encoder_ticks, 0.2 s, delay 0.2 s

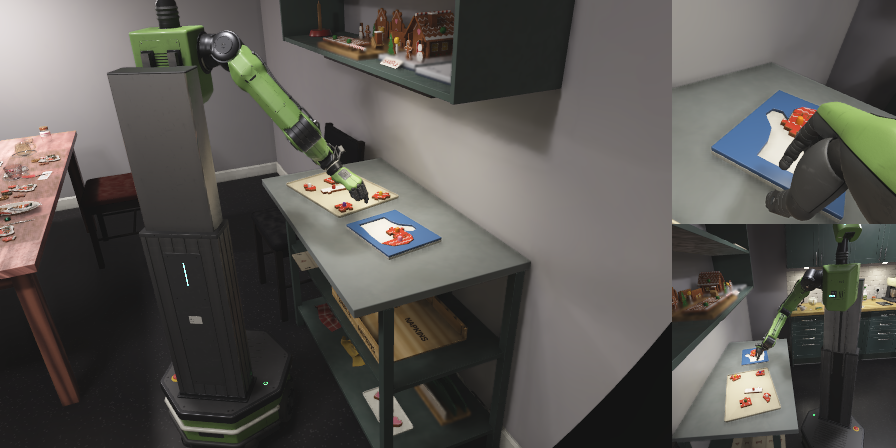R joints -30 43 94 -88 155, 188 -553 80, 19 -32 -93, -70 -71 10, 15, tips 15 26 125, 15 68 125, 7 44 74, -10 40 66. Torso joints 931. Base. Camera -1476 -725 835, 88 14 -45, 14 -99 -5
1706,2538,3119,1047,3812,15,15,26,125,15,68,125,7,44,74,-10,40,66,931,0,0,2048

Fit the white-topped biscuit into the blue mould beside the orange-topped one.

1911,2420,3063,866,3815,15,15,26,125,15,67,125,7,44,74,-10,40,66,931,0,0,2048
